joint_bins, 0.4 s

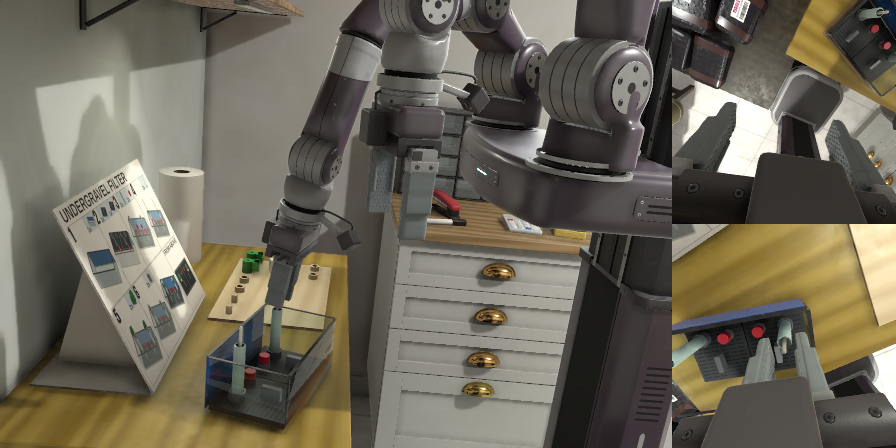R joints -37 51 30 78 -29 17 83, 432 50 122, 17 -6 -98, -32 -95 0, 25. L joints 25 -2 31 121 0 31 -10, 303 302 333, -1 -1 -100, 25 -97 0, 94. Torso joints 782. Base. Camera 398 1010 519, -4 -96 -28, -100 2 9

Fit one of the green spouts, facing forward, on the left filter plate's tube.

140 106 122 153 143 129 94 121 128 128 128 128 128 128 128 255 128 128 128 128
